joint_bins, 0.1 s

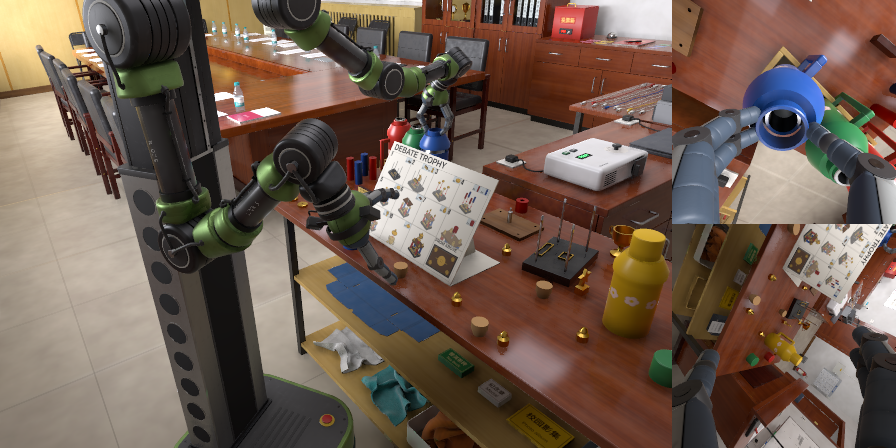R joints 5 -1 136 12 -112 -90, 459 -123 357, 25 76 -60, -28 65 70, 126, tips 0 -75 146, 12 74 147, -12 74 147. L joints 67 47 48 -38 -105 -78, 266 828 249, 3 2 -100, -100 7 -2, 43, tips 0 29 144, 12 -30 147, -12 -31 146. Torso joints 723. Base. Camera 729 -830 776, -41 79 -46, 90 44 -5

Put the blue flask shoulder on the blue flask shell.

128 128 128 128 128 128 255 128 128 128 128 128 128 128 128 128 128 127 128 128 129 129 57 128 128 128 128 128 128 128 128 128 128 128 128 128
